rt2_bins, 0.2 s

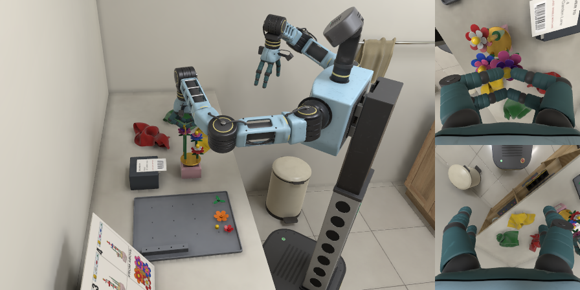R 345 -51 1189, 0 0 -100, 0 100 0, 112, tips 19 -66 131, 19 66 131, -19 66 131, -19 -66 131. L 531 267 1042, 0 0 -100, 90 43 0, 7, tips 19 11 108, 19 -12 108, -19 -6 107, -19 6 107. Base. Camera -180 1256 1855, 40 -70 -59, -85 -53 6

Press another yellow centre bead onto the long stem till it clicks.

0 128 128 128 128 128 128 0 128 128 128 128 128 128 128 128 128 128 128 128 128 128 127 128 128 128 255 128 128 128 128 128 128 128 128 128 128 128 128 128 128 128
